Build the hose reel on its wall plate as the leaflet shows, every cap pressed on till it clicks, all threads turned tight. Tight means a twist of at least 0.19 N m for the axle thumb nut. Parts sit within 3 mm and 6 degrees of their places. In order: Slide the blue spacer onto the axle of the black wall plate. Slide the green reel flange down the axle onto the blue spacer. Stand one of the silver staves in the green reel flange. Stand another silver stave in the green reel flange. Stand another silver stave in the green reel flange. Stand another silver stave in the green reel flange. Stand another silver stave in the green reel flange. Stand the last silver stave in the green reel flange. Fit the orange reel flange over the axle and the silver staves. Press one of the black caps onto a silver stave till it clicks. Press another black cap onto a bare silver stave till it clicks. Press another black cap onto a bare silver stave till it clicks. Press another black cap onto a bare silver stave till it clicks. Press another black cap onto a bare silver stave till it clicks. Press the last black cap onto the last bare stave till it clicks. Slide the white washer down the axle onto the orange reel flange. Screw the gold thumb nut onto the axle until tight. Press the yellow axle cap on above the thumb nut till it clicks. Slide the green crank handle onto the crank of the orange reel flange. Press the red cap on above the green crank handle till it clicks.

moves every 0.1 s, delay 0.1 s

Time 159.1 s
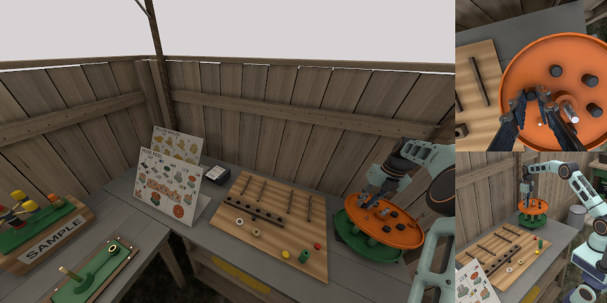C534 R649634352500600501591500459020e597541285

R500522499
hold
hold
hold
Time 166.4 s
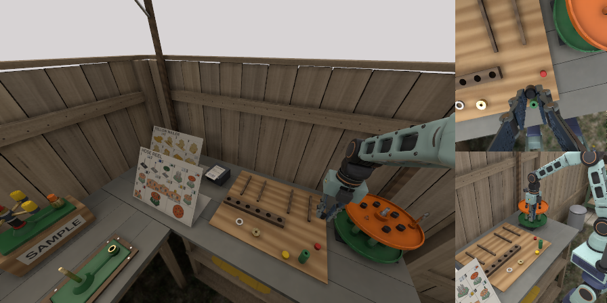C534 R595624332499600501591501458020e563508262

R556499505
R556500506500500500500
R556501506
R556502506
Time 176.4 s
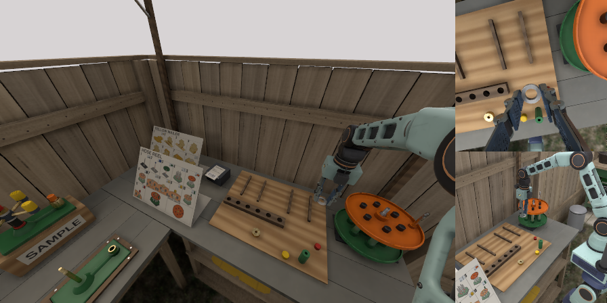C534 R601620348499600500591501459033e568515273

R552480496
R553482495
R554485494
R555489492
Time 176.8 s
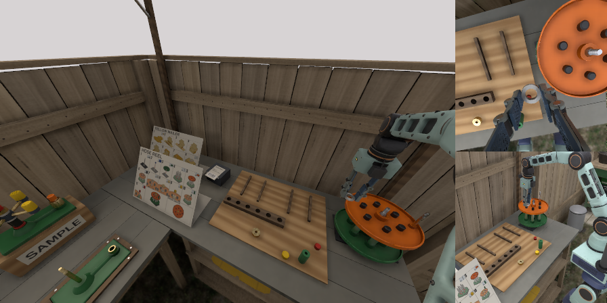C534 R624612346499600500591501459033e576519273

R555495491
R554504490
R551512489
R541517490501500499500
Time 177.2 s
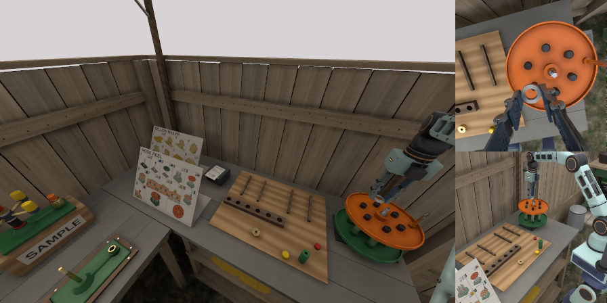C534 R647611341499600500591501459033e588527276

R529517493
R514511497
R504504500
hold
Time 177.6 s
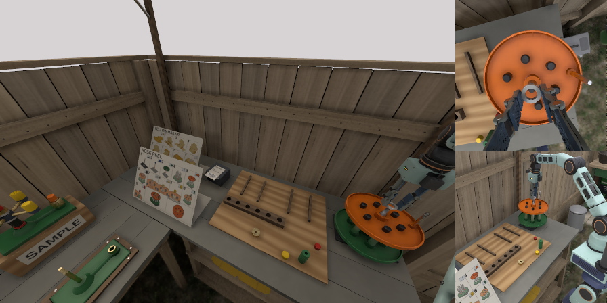C534 R657617339499600501591501459033e596533277

R500499500500500500500
hold
hold
R500503500499500500500
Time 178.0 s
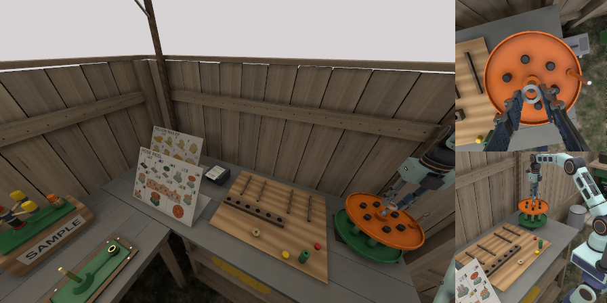C534 R658617339499600501591501459033e596533277

R500506500498500500500
R501511500
R501514500
R500516500
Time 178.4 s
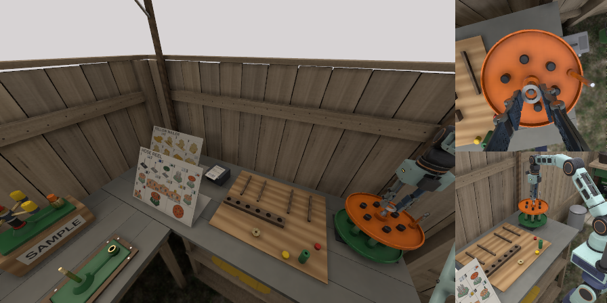C534 R658620339499600499591500459033e597535278

R500517500
R500518500
R500517499
R500510499
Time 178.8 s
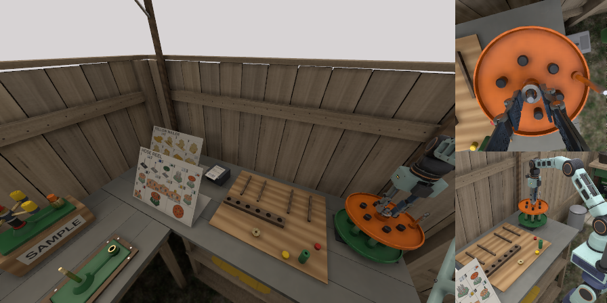C534 R658628339499600499591501459033e597536279

hold
R500500500
hold
R500500500500500499517
hold
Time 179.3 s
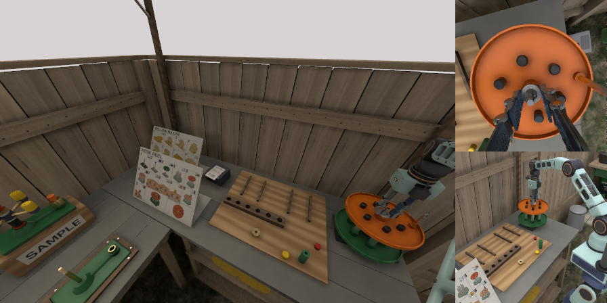C534 R658629339499600499591500459033e598537279

R500500500500500500500
hold
hold
hold
